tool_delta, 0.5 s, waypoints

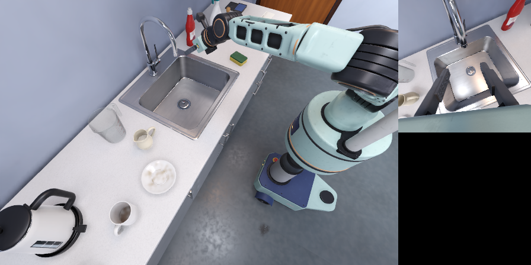R -29 496 673, -51 70 49, 70 0 72, 60. Camera 1710, 0 87 48, 100 0 0

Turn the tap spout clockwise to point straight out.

done
